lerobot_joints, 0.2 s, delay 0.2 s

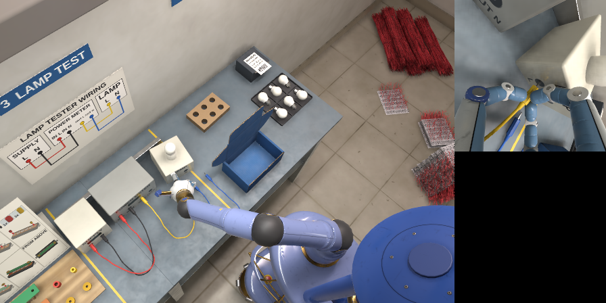R joints -67 49 -29 90 -37 31 139, 576 337 41, 66 -19 -72, 32 -80 50, 9, tips 0 -14 132, 8 4 130, -11 8 131. Torso joints 457. Base. Camera 68 539 1437, 33 -29 -90, -54 -84 7
{"j1.pos": -67.4, "j2.pos": 49.2, "j3.pos": -29.2, "j4.pos": 90.0, "j5.pos": -36.6, "j6.pos": 30.7, "j7.pos": 139.5, "grip.pos": 6, "thumb_x.pos": 0.0, "thumb_y.pos": -14.2, "thumb_z.pos": 132.2, "index_x.pos": 7.7, "index_y.pos": 4.5, "index_z.pos": 130.1, "middle_x.pos": -11.5, "middle_y.pos": 7.7, "middle_z.pos": 131.4, "t1.pos": 457.3, "forward.pos": 0.0, "left.pos": 0.0, "turn_left.pos": 0.0}

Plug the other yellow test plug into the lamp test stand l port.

{"j1.pos": -66.5, "j2.pos": 49.6, "j3.pos": -28.6, "j4.pos": 88.6, "j5.pos": -36.2, "j6.pos": 31.2, "j7.pos": 138.6, "grip.pos": 0, "thumb_x.pos": 0.0, "thumb_y.pos": -3.1, "thumb_z.pos": 125.1, "index_x.pos": -1.5, "index_y.pos": -0.7, "index_z.pos": 122.8, "middle_x.pos": 0.5, "middle_y.pos": -2.4, "middle_z.pos": 121.3, "t1.pos": 457.3, "forward.pos": 0.1, "left.pos": 0.0, "turn_left.pos": 0.0}
